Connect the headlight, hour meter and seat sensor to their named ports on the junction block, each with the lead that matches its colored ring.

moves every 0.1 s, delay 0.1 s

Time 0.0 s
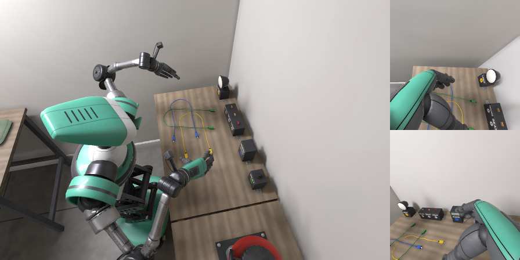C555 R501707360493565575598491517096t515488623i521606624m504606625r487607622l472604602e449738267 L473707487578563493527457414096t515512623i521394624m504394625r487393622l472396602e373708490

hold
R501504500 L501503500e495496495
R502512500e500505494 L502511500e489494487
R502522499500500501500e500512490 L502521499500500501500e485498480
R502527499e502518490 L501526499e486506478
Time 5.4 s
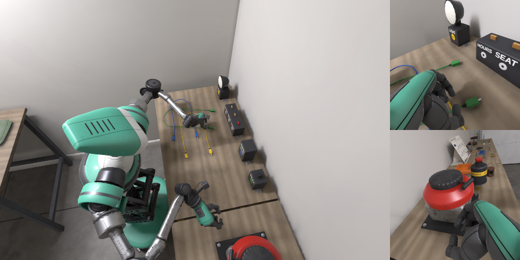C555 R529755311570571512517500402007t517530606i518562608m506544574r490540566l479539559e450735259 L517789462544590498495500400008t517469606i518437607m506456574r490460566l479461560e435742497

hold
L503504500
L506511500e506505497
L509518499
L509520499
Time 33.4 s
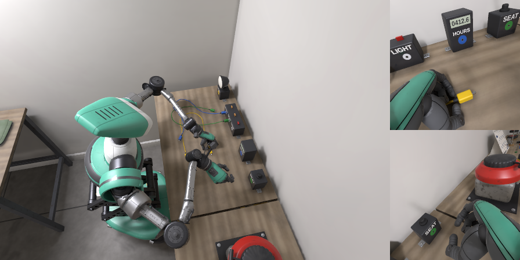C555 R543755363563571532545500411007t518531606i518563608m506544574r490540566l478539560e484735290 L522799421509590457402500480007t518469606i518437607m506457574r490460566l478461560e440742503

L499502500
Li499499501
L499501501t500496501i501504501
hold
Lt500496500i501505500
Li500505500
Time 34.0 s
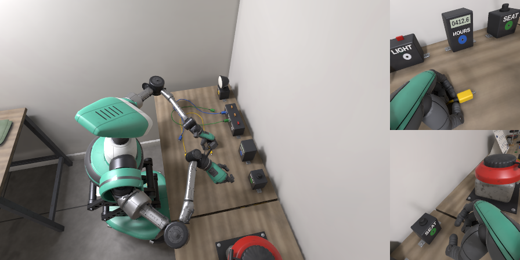C555 R543755363563571532545500411007t518531606i518563608m506544574r490540566l478539560e484735289 L522799421508590457402500480003t518466607i519440608m506457574r490460566l478461560e439742503

Li500505500
Lt499499500i500505500
Lt499498500i500505500
Lt500500499i501502499r500500499
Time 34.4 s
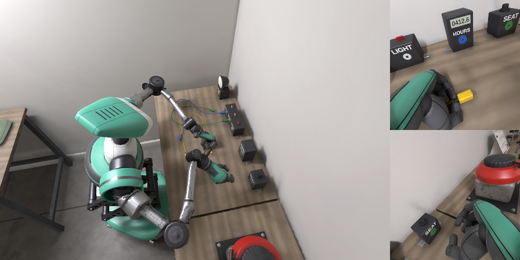C555 R543755363563571532545500411007t518531606i518563608m506544574r490540566l478539560e484735289 L522799422508590457402500480000t518464606i519445608m506457574r490460566l478461560e439742503

Lt501493496i502508495m500500497r500500497l501500498
Lt502488493i503512492
L500495499t501486493i502513492m500500497r500500497l501500497
L500484499t501489495i502511494m500500497r500500497l501500497
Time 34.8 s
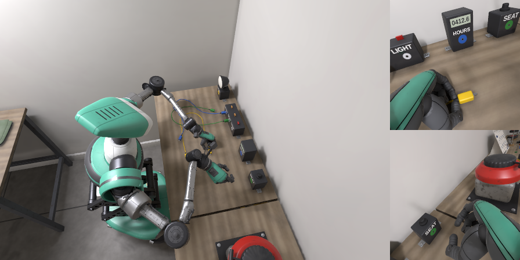C555 R543755363563571532545500411007t518531606i518563608m506544574r490540566l478539560e484735289 L522799422508590457402500480000t518463605i519447607m506457572r490460564l479461558e439742503

L500475501497496499500t501491496i502509495m500500497r500500497
L499474503492489497500t500495498i501506497m500500497r500500497l500500498
L501480507488482496500m500500497r500500497l500500498
L503487512487478495500m500500497l500500498
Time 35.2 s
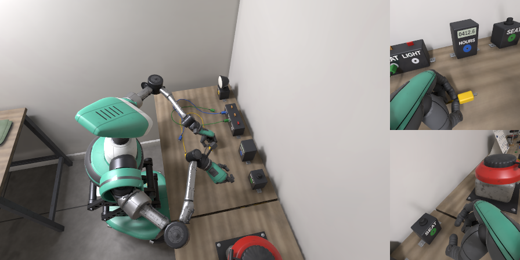C555 R543755363563571532545500411007t518531606i518563608m506544574r490540566l478539560e484735289 L522791422515587452404500471000t518463606i519447608m507457568r490460560l479460555e438740504

L506493516488475495500m500500497r500499497l500499498e492505504
L507495518491474495500e497507501
L508496518494473495500m500499497l500499498e503508497
L509497518496473496500t500493497i501507496r499499499e509509494
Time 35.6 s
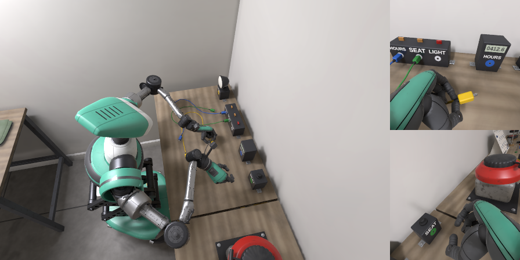C555 R543755363563571532545500411007t518531606i518563608m506544574r490540566l478539560e484735289 L525787428537578449420500441000t518463606i519447608m507456565r491460558l479460553e435742505

L510497518497472497500t501492496i502508495
L510499519498472499500t501490495i502510494m500499499r499499499l500499499
L510499519500472500500t501489494i502511493r500498499
L510500519501472501500t501488493i501512492
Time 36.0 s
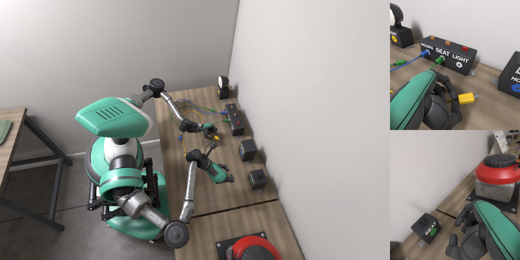C555 R543755363563571532545500411007t518531606i518563608m506544574r490540566l478539560e484735289 L530786437557574464448499415000t518463606i520447608m507455563r490459556l478459551e439746502

L511502517501472502500t502486493i502513492e527501479
L512503517501472504500i502513492e530492477
L512503517502473507500e531483475
L512503516502474511500e530480473
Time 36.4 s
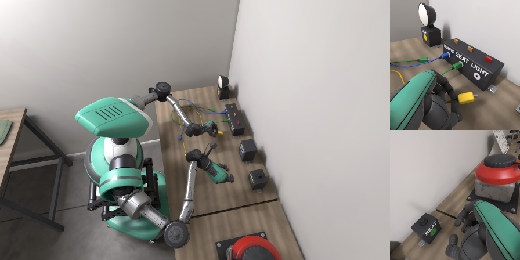C555 R543755363563571532545500411007t518531606i518563608m506544574r490540566l478539560e484735290 L535787445563577489483499401000t517463606i519447608m507455562r490457556l478458551e449746494

L512503513501477512500e527481473
L511504509499480512500e524484473
L510505505499485510500e519488477
L510505503499490507500e513492482
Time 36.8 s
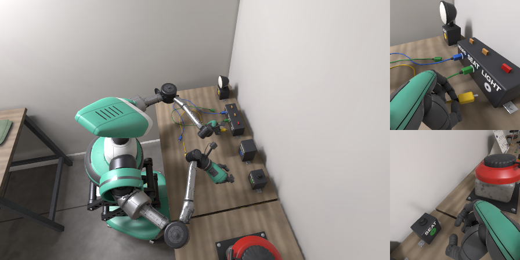C555 R543755363563571532545500411007t518531606i518563608m506544574r490540566l478539560e484735290 L539790450551586507514500401000t517462606i519447608m507455562r490457556l478458551e460739484

L507505502t501490495i502510494e508496489
Lt501494497i501507496
L501500500500500500500
hold
